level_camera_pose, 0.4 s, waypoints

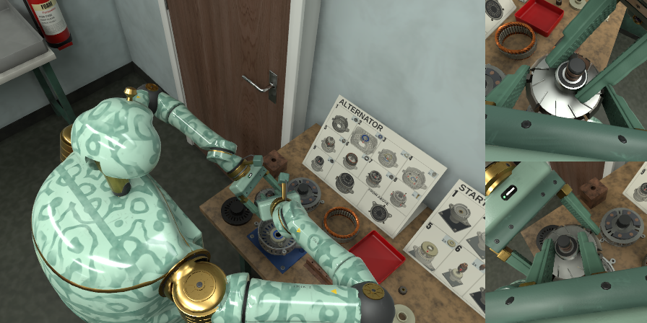R 49 1030 656, -20 65 74, 96 -1 27, 32. L 50 1067 657, 65 62 -43, -55 1 -83, 93. Base. Camera 1283, -2 80 60, 100 3 0
R512758414480565574596499527032 L512767414565562457445501417093 B500500500

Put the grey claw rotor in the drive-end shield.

R511763405479564574596499528022 L511772406566561456444501417083
